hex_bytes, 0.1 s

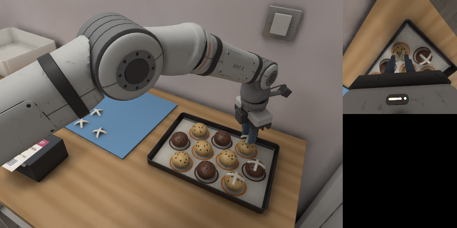R 253 489 512, 15 99 4, 30 0 -95, 25. Base. Camera 558, 2 63 78, 100 -4 0

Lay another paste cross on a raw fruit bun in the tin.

7FD80182E800800800CB2800800800
